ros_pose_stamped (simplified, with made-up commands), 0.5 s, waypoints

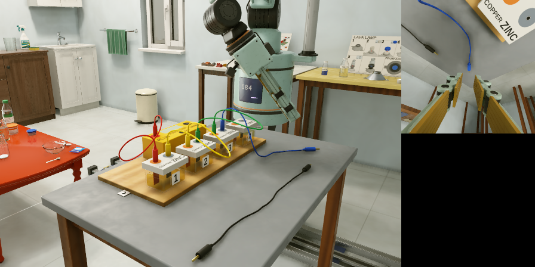R 631 391 126, -32 52 -79, -81 -59 -6, 30. Camera 1572 746 388, -77 -55 -32, -59 81 0
pose: {position: {x: 0.6313, y: 0.3908, z: 0.1256}, orientation: {x: -0.848, y: 0.422, z: 0.274, w: 0.169}}
gripper: {position: 0.0297}

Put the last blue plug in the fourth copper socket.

pose: {position: {x: 0.6027, y: 0.4399, z: 0.0834}, orientation: {x: -0.845, y: 0.374, z: 0.349, w: 0.157}}
